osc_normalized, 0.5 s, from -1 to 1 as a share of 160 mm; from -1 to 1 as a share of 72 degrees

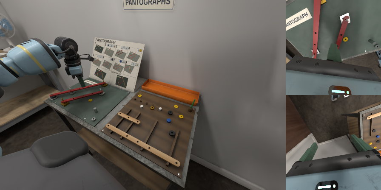R 384 -198 228, 0 0 -100, 0 100 0, 110. L 430 613 82, -1 -1 -100, -48 -88 1, 0. Base. Head 34 39. Camera 210 48 414, 64 44 -63, 56 -83 0

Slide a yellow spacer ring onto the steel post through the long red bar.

[0.000, 0.000, 0.000, 0.000, 0.000, 0.000, -1.00, -0.043, -0.133, -0.001, 0.000, 0.000, 0.486, 0.39, 0.000, 0.000, 0.000, 0.000, 0.000]
